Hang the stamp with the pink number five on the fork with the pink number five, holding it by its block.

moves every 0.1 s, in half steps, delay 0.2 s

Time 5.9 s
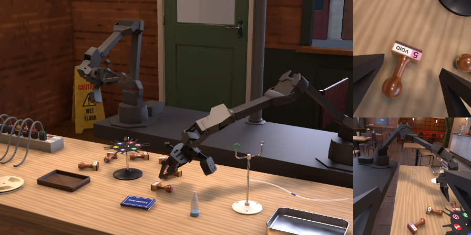C516 R455599717585507448453465419066 L489660631446582519540505591058

hold
L486478497497500506500
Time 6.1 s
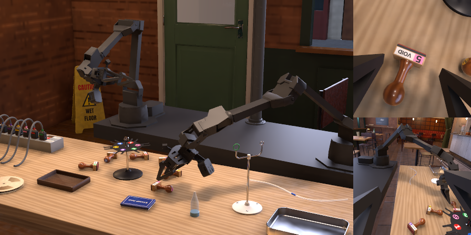C516 R455599717585507448453465419066 L488661631446582517540507592058

L479490499
L469502500497502509500
L463510506
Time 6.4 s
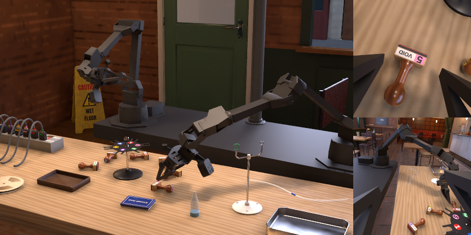C516 R455599717585507448453465419066 L487661631446582517540507592058

L462512507
L463506509497502509500
